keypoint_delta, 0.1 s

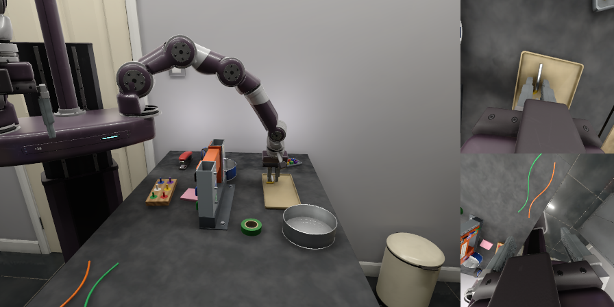R -383 132 458, 0 100 0, -82 0 -57, 94. L 170 478 996, 1 97 26, 100 0 -4, 20. Base. Camera 501, 0 35 94, 100 1 0

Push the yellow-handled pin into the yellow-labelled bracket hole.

R500500500500500500500500500 L500505500500500500500500500 B500500500
